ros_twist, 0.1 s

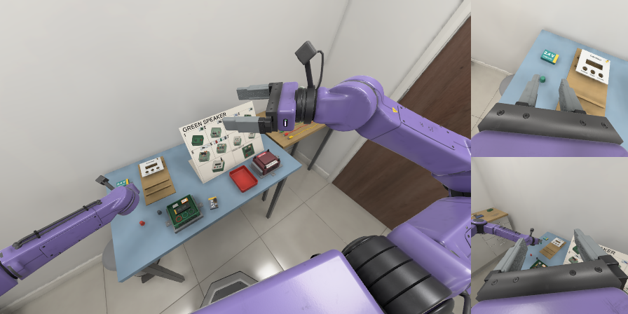R 420 -131 512, 59 78 -21, 81 -57 14, 94. L 606 314 95, 69 35 -64, 45 -89 0, 41. Base. Head -19 48. Camera 125 -26 696, 63 -22 -74, -33 -95 0

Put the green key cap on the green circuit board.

right_twist: {linear: {x: 0.000, y: 0.000, z: 0.000}, angular: {x: 0.00, y: 0.00, z: 0.00}}
right_gripper: {position: 0.094}
left_twist: {linear: {x: 0.020, y: 0.037, z: -0.042}, angular: {x: 0.03, y: 0.00, z: 0.05}}
left_gripper: {position: 0.041}
cmd_vel: {linear: {x: 0.000, y: 0.000}, angular: {z: 0.00}}
head: {pan: 0.00, tilt: 0.00}
